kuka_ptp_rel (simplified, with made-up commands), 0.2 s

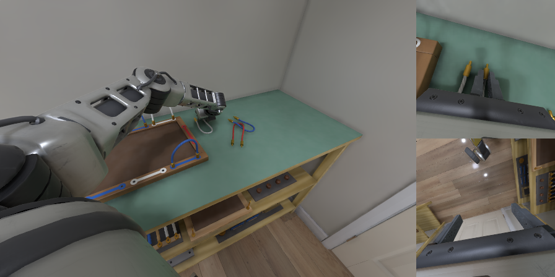R joints -2 134 6 132 -53 64 -109, 301 -290 1054, 0 0 -100, 57 83 0, 110. L joints 86 32 -123 48 -116 58 97, 635 453 856, 33 58 -75, 87 -49 0, 11. Torso joints 417. Base. Head 35 41. Camera 108 49 1298, 61 44 -66, 58 -81 0

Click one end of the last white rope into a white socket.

R: PTP_REL {A1 0.07, A2 -0.02, A3 -0.04, A4 0.04, A5 -0.01, A6 0.01, A7 0.00}
L: PTP_REL {A1 0.69, A2 0.40, A3 0.03, A4 0.90, A5 -0.08, A6 0.52, A7 0.02}
L: GRIP(0.5)
